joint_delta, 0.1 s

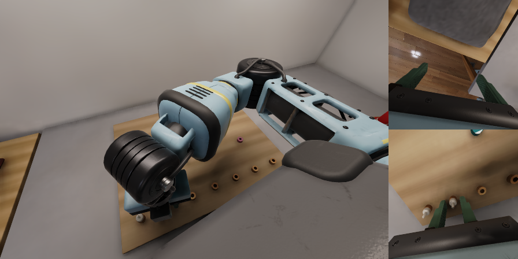R joints 116 17 -87 129 -94 94 -52, 314 -24 36, -1 0 -100, -28 -96 0, 30. L joints 64 108 -20 115 -70 95 -163, 352 507 181, 0 0 -100, 0 -100 0, 110. Torso joints 323. Base. Head -30 50. Camera 207 -38 419, 56 -32 -77, -50 -87 0

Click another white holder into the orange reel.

R500500500500500500495470 B500500500 E500500
